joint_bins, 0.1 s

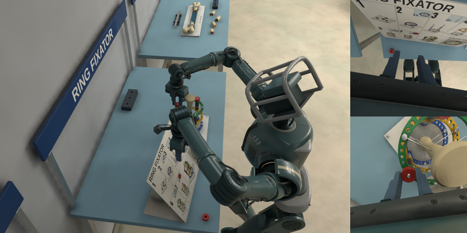R joints 118 47 -112 88 -72 90 148, 504 -275 173, 0 -1 -100, -94 34 0, 28. L joints 139 36 -111 97 -52 96 46, 411 159 302, 0 0 -100, -16 -99 -1, 36. Torso joints 351. Base. Camera 270 914 1245, 15 -71 -69, -98 -18 -3

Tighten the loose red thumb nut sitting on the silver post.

126 128 131 128 126 129 101 100 128 128 128 128 128 128 128 83 128 128 128 128
